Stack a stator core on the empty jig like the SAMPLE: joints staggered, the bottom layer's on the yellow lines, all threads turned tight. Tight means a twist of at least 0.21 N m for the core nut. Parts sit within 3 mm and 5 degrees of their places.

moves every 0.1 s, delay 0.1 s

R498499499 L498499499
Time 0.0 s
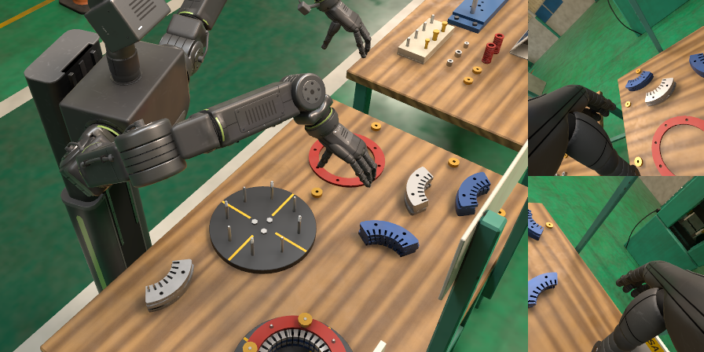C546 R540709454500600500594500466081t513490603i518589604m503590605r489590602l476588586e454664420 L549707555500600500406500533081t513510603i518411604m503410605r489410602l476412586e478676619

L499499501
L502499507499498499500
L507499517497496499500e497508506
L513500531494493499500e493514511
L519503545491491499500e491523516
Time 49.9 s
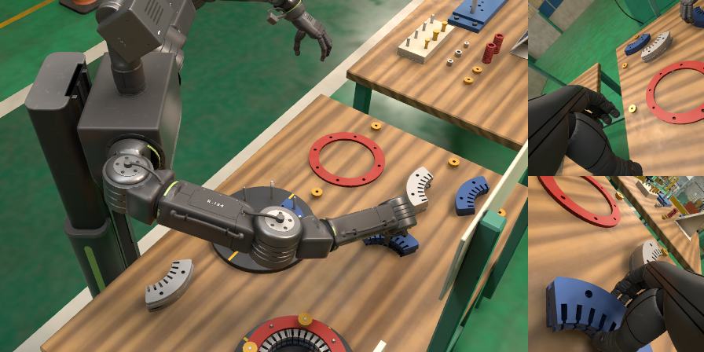C546 R576785476500600500537500593042t513511604i518566605m503566605r489565602l477570592e504724424 L531734589500600500405500531058t512496605i518425605m503425605r489425602l477424591e444709630

Rt502523496i500492499m500497499
Rt502529493i500487497m500493498r500496499
Rt502526493
R495495501500499499500t501527493i499484497m500491498r501495499l500498500
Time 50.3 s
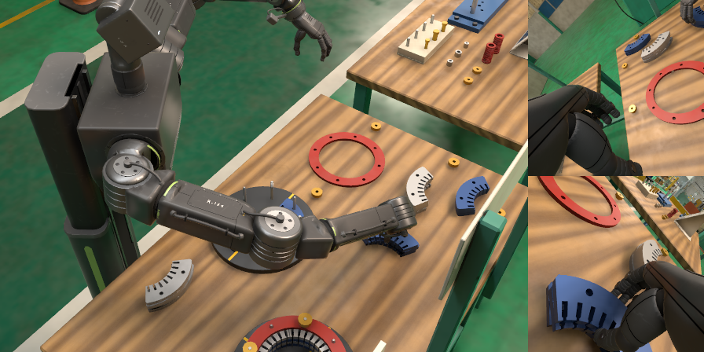C546 R576785475500600500537500593039t513514604i518566605m503566605r489563602l477563592e504724424 L531734589500600500405500531058t512496605i518425605m503425605r489425602l477424591e444709630

R488488503500498499500
R474475508500495500500e495480480
R457459514500492500500i500485497m501492498l500499500e489468469
R440449519500489500500e487462465
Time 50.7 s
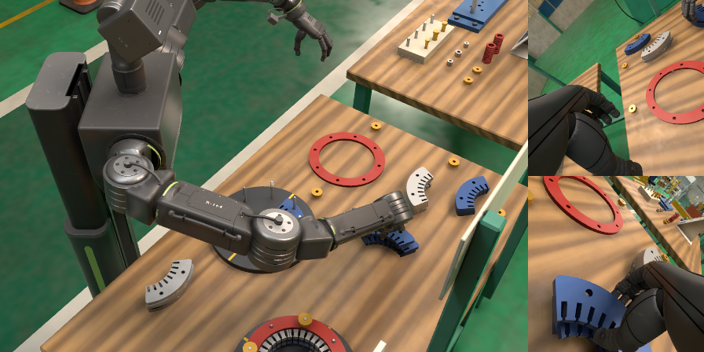C546 R572781477500600500534500594039t513513604i517565605m503565605r490563602l477562592e503722420 L531734589500600500405500531058t512496605i518425605m503425605r489425602l477424591e444709630

R427448523500487500500e484463466
R420459526500485501500e485469473
R418474527500484501500e487476480
R417486527501484501500e490484486
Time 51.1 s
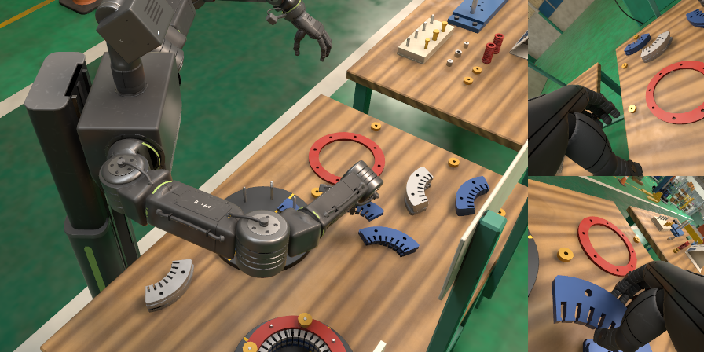C546 R550767485501600500521500598039t513513604i518565605m504565605r490563602l477561592e498710409 L531734589500600500405500531058t512496605i518425605m503425605r489425602l477424591e444709630

R417494527501484501500e493488491
R417497527501484501500e497490498
R417499528500484501500e501489504
R419499527500485501500e504489509
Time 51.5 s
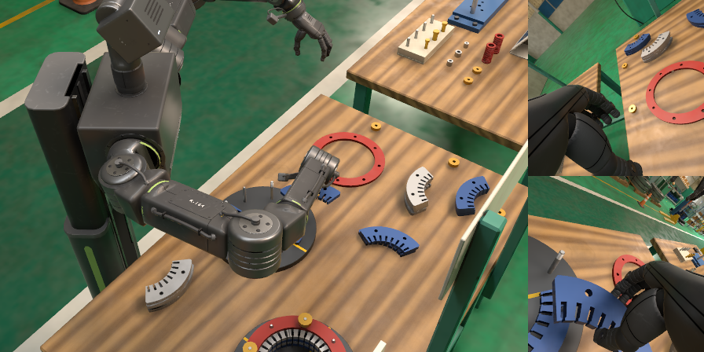C546 R527765493501600500505500600039t513513604i518565605m504565605r490563602l477561592e495704405 L531734589500600500405500531058t512496605i518425605m503425605r489425602l477424591e444709630

R423500525500486501500e507491515
R435503521500488501500e508492515
R451508516500490501500
R468510510
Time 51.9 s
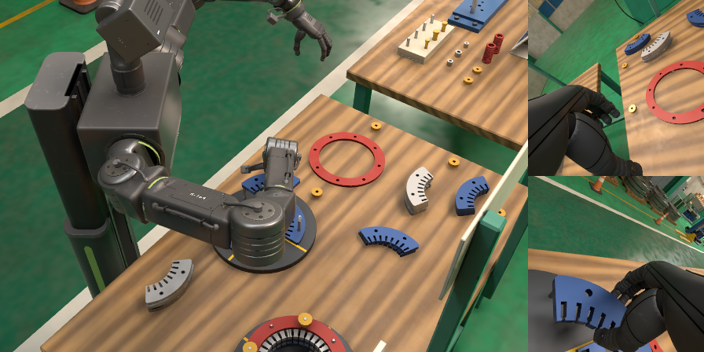C546 R501766502501600500488500599039t513513604i518565605m504565605r490563602l477561592e497701408 L531734589500600500405500531058t512496605i518425605m503425605r489425602l477424591e444709630

R482507505t499527492
hold
hold
hold
